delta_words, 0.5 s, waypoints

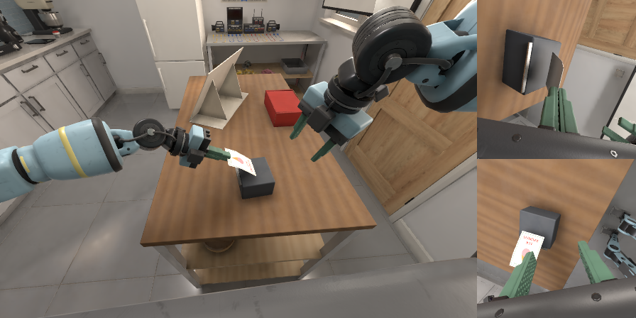R 153 264 299, -17 97 19, 57 25 -78, 60. L -38 370 368, 84 51 17, 50 -86 11, 0. Base. Head -7 46. Camera 534, 0 72 69, 100 0 0

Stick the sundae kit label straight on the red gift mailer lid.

R right 0 L left 72 up 67 near 9 tipnear 7 ccw 31 tipleft 14 B500500500
